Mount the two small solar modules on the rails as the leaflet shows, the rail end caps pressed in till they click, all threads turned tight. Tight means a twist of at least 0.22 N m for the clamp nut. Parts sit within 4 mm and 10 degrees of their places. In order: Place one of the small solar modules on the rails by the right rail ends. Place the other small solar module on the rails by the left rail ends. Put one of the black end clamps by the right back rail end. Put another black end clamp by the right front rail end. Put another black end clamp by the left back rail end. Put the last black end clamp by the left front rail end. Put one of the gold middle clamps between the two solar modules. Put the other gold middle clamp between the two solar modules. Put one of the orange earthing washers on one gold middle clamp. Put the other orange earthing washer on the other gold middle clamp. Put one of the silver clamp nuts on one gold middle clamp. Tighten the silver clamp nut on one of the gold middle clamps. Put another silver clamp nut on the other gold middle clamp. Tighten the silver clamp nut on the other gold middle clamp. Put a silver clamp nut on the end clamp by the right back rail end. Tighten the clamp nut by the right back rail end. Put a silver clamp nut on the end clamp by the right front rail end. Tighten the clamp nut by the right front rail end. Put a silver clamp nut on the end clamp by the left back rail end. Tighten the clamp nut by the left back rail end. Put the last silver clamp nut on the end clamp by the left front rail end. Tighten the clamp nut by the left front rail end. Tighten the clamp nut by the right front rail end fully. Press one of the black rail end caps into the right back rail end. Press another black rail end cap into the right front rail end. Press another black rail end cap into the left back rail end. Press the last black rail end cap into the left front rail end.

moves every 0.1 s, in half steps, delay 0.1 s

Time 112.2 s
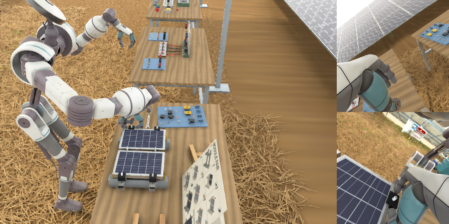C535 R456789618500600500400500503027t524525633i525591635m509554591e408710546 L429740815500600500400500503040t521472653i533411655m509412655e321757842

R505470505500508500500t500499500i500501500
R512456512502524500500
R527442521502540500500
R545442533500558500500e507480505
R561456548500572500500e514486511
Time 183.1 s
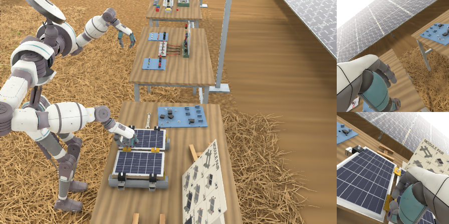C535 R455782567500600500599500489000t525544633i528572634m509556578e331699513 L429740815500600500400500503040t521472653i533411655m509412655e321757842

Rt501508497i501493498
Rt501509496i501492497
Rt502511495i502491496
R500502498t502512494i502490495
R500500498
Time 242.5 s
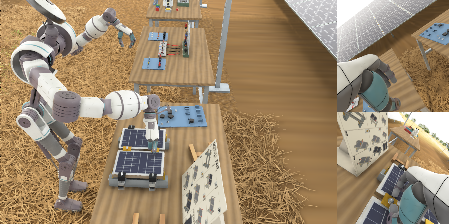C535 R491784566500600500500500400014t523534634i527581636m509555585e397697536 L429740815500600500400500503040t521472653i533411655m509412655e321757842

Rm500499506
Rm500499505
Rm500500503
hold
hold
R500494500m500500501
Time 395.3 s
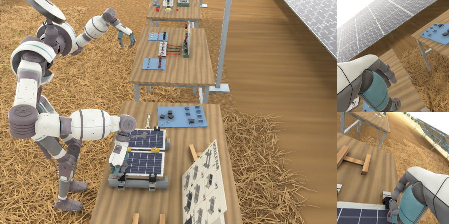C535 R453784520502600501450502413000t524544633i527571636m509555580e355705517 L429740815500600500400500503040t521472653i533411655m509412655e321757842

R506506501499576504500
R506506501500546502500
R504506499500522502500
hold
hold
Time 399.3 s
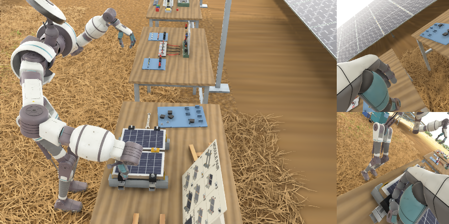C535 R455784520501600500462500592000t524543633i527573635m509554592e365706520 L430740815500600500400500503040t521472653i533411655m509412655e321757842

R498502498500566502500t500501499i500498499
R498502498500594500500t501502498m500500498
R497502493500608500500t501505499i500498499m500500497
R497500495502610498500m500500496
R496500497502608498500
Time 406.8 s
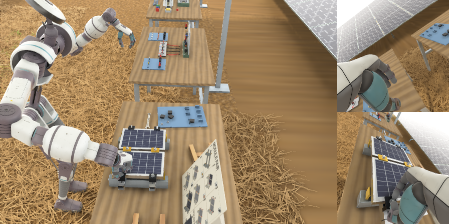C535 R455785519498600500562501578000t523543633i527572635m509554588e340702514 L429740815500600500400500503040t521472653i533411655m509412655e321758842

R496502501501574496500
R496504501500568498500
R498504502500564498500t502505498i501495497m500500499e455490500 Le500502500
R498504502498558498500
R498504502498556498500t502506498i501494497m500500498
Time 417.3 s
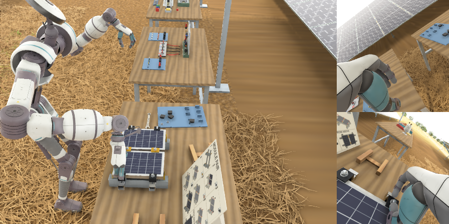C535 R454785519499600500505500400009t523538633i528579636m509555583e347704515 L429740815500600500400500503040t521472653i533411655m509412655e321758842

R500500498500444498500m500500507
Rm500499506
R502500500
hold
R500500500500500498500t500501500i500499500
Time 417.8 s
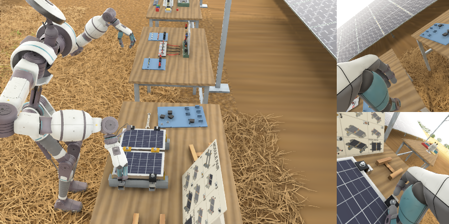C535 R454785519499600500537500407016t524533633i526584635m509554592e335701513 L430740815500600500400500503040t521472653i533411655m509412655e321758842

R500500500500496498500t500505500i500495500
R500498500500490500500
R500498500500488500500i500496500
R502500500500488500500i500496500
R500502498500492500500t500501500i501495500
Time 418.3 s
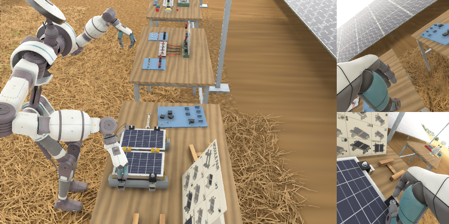C535 R454784519500600500544500410008t524538633i526578635m509554593e333700513 L429740815500600500400500503040t521472653i533411655m509412655e321758842

R500500498t500502500
Rt500502500i501495500
Rt500503500i500496500
Rt500504500i500496500
Rt500504500i500495500
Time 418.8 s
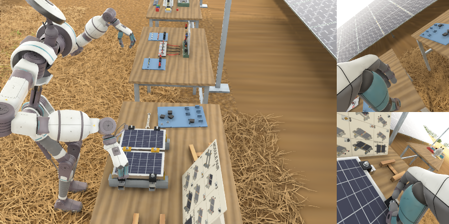C535 R454784519500600500545500411001t524541633i527571635m509554593e333700513 L429740815500600500400500503040t521472653i533411655m509412655e321758842

Rt500504500
Rt500500499i500499500
Rt501509495i502492495m500500498
Rt502517490i503484489m500500496
Rt504524487i505479485
Rt503523487m500500496
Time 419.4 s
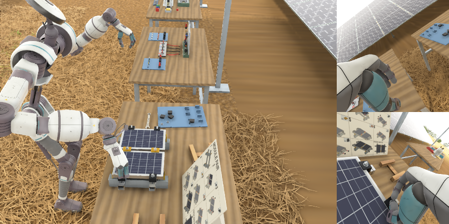C535 R454784519500600500545500411000t524542633i530569635m509554590e333700513 L429740815500600500400500503040t521472653i533411655m509412655e321758842

Rt504524486i502478485m500500496
Rm500500496
Ri505477485m500500496
R498502500500502500500m500500496
R496502499500518500500
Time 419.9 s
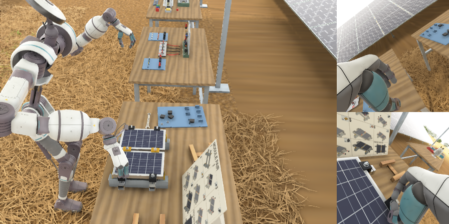C535 R454784519500600500545500411000t522543633i528570636m509554583e333700513 L429740815500600500400500503040t521472653i533411655m509412655e321758842

R492502501500536500500t506525486m500500497
R492502501500546500500
R489502502500548500500i505477484m500501498
R489502502500548500500e544506506
R489502504500548502500
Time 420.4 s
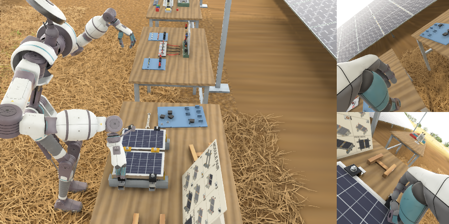C535 R454784519501600500509500400000t523543634i528570636m509555579e342703514 L430740815500600500400500502040t521472653i533411655m509412655e321758842

R489502504500548502500
R489502506500544502500
R491502504500530502500
R491502504
hold
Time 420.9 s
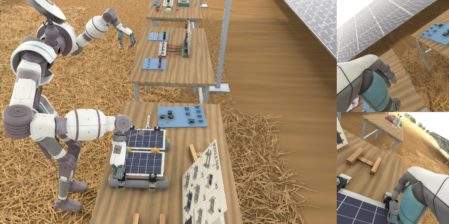C535 R453784519500600500480500402000t524543634i528570636m509555579e350704516 L430740815500600500400500503040t521472653i533411655m509412655e321758842

hold
Rt502513494i502487493
Rt499500500i500499500
Rt500499500i500501500
hold
Rt500498500i500502500
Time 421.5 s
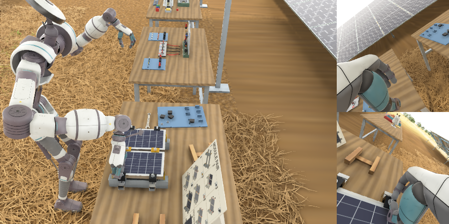C535 R452784520500600500479500402000t524543634i528570636m509555579e350704516 L429740815500600500400500503040t521472653i533411655m509412655e321758842

Rt500498500i500502500
Rt500495500i499506500m500500501
Rt501493499i499509499m500499506
Rt500491500i498510499m500498509
Rt500494500m500499509
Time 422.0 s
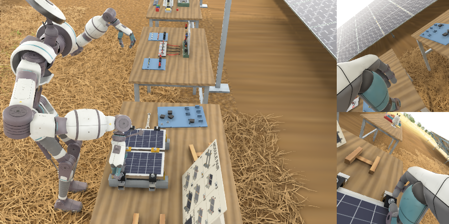C535 R452784520500600500479500402012t524535633i526580635m509554585e350704516 L429740815500600500400500503040t521472653i533411655m509412655e321758842

Rt500498500m500500507
hold
Rm500501503
hold
hold
R504500499500490500500t500503500i500496500
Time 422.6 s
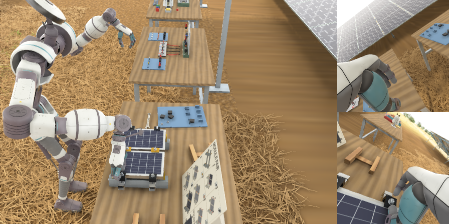C535 R452784520500600500479500402016t524533633i525584635m509554593e350704516 L429740815500600500400500503040t521472653i533411655m509412655e321758842

R509502497500480500500t500505500i501495500
R507502497500476500500
R502500498500478500500
R500498500500486498500t500499499i500498499
Rt501503498i501494497m500500497
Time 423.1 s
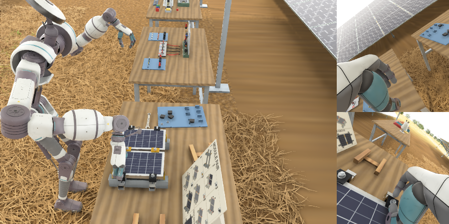C535 R454784519500600500496500400009t524538633i526579635m509554593e347704515 L429740815500600500400500503040t521472653i533411655m509412655e321758842

Rt500499500i499500500m499500500
Rt500502501i500500501m500500501
Rt500503501i500498502
Rt500504501
Rt500504500i501495500
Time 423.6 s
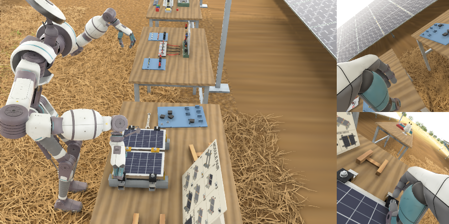C535 R454784519500600500497500400003t525541633i527574636m509554593e346703515 L429740815500600500400500503040t521472653i533411655m509412655e321758842

Rt500504500i501495500
Ri501495500
Rt500499500i500498500
R500502500t501508496i501492495m500500498
Rt502517491i503484490m500499496
Rt503524486i505478485
Rm500500496
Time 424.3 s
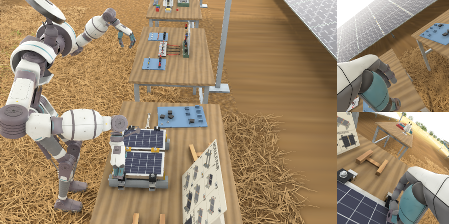C535 R454784519501600500497500400000t524543633i527571636m509554590e346703515 L429740815500600500400500503040t521472653i533411655m509412655e321758842

Rt503525486i505477485m500500496
Rm500500496
Rm500500496
R500502500500502502500
R500502500500518500500i505476484m500500496
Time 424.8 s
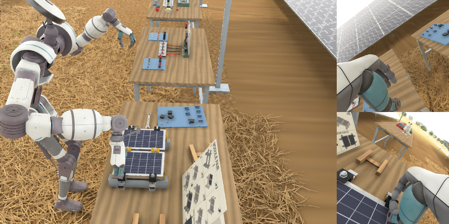C535 R454784519501600500496500400000t524544634i527571636m509554585e346703515 L429740815500600500400500503040t521472653i533411655m509412655e321758842

R500502502500536500500
R498502502500544500500t504524485m500501497
R497502504500546502500
R495502505500548502500e539504509
R495502507500548500500m500501499
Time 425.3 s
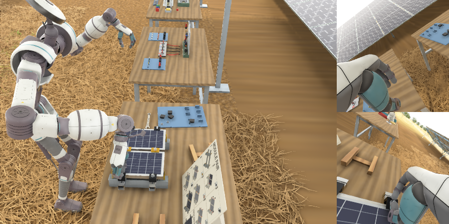C535 R454784519500600500464500407000t522544634i527571636m509555580e356706517 L430740815500600500400500503040t521472653i533411655m509412655e321758842

R495502507500548500500
R492502509500548502500
R492502511500548502500
R494504513500548502500
R494504513500548502500
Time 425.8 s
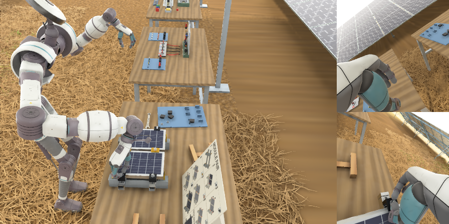C535 R454784519501600500429501429000t521543634i528571636m509556579e364708520 L430740815500600500400500503040t521472653i533411655m509412655e321758842

R493502515500544502500e526502511
R493502515500530500500e517492505
Re508494501
hold
hold
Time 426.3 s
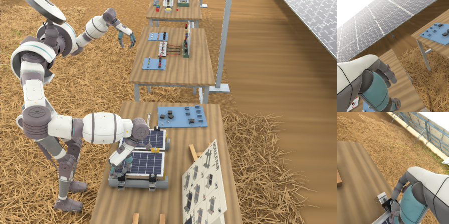C535 R454784519501600500414501450000t519543634i528571636m509556579e368708521 L430740815500600500400500503040t521472653i533411655m509412655e321758842

Rt507519490i503481489
Rt502507497i500493497
Rt500499500i501500500
Ri501501500
Rt499498500
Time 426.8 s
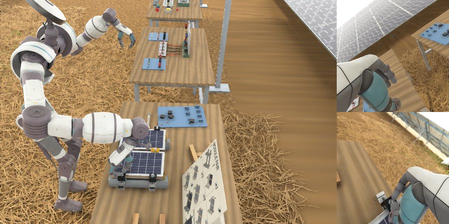C535 R453784521500600500414500450000t520544634i527570636m509556579e368708521 L429740815500600500400500503040t521472653i533411655m509412655e321758842

Rt500497500i500502500
Rt500496500i500503499
Rt501494500i499508499m500499504
Rt503493500i498511499m500500507
Rt504493501m500500507
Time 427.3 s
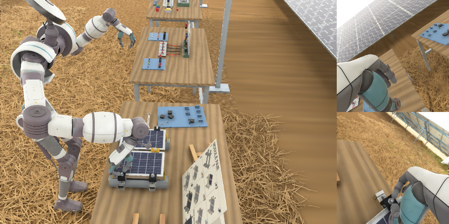C535 R453784521500600500414500450009t520537634i528578636m509555581e368708521 L429740815500600500400500503040t521472653i533411655m509412655e321758842

Rt503496500m500500507
Ri499501500m500499506
Rt501500499m500499505
hold
Rm500500502
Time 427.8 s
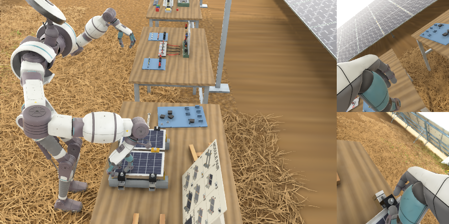C535 R453784521500600500414500450016t524533633i525584635m509554592e368708521 L429740815500600500400500503040t521472653i533411655m509412655e321758842

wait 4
R500502500
hold
R498502500
hold
hold
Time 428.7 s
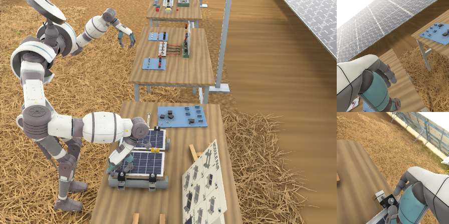C535 R453785521501600500413500450016t524533633i525584635m509554593e368708521 L429740815500600500400500503040t521472653i533411655m509412655e321758842

R500494500
R502484502e502488500
R504466511500494500500e502470498
R510452524500488500500t500502500i500498500e504458499
R515452550500478500500t500501500i500499500e517460505
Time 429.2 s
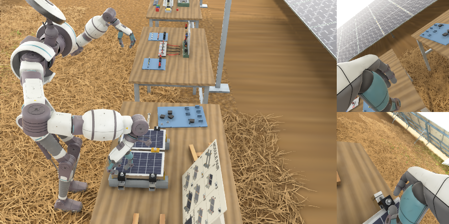C535 R454779523501600500416500446016t524533633i525584635m509554593e368703521 L429740815500600500400500503040t521472653i533411655m509412655e321758842

R525456574500470500500t501505498i501495498m500500498e523464508
R532474593500464502500t500501500i500499500m499500500e538476515
R536494604500462502500i500499500m500500501e543494518
R541496609502462500500t501505498i501494498m500500498e551496523
R539500609502462500500t500499500i500499500m501500500e552498526
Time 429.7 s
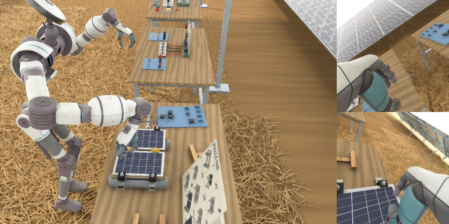C535 R461772544501600499434500425012t524535633i526581635m508554593e375698524 L429740815500600500400500503040t521472653i533411655m509412655e321758842

R537500608500462500500t500501500i500499500e554498528
R537498608500462500500t499498502i499503502m500500502e559486533
R537500610500460500500t500500501e562474538
R539500611500460500500e564474542
R539500609502462500500e563466546
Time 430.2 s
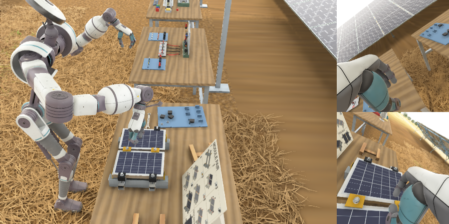C535 R472772576500600499468499405011t524536633i526580636m509554593e394694534 L429740815500600500400500503040t521472653i533411655m509412655e321757842

R537500608502462500500e564468550
R537498608500462498500e560480549
R537500608500462500500e558492551
R537498610502462500500e557494555
R537500608502462500500e555494557
